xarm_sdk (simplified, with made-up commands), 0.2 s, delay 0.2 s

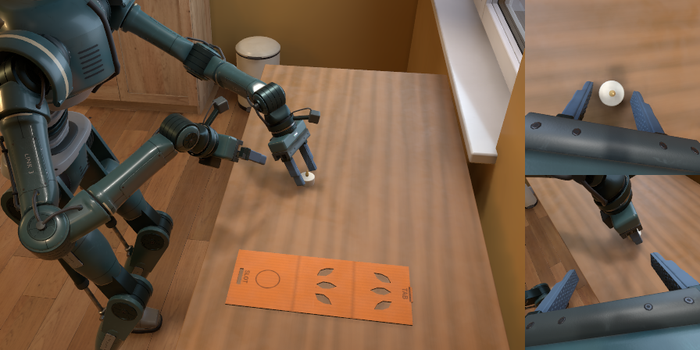R 461 -130 978, 45 61 -65, 87 -46 18, 110. L 609 -40 868, 44 -18 -88, -39 -92 0, 58. Base. Camera 629 -1158 1717, -9 79 -61, 99 11 -1
right.set_servo_cartesian([461.0, -130.2, 977.8, 164.9, -47.6, 73.3])
right.set_gripper_position(850)
left.set_servo_cartesian([608.8, -40.4, 868.2, -179.7, -28.8, -23.1])
left.set_gripper_position(448)
base.move(0.0, 0.0, 0.0)

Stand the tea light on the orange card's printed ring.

right.set_servo_cartesian([460.9, -130.2, 977.9, 164.9, -47.7, 73.4])
left.set_servo_cartesian([609.8, -40.3, 858.2, -179.7, -28.8, -23.1])
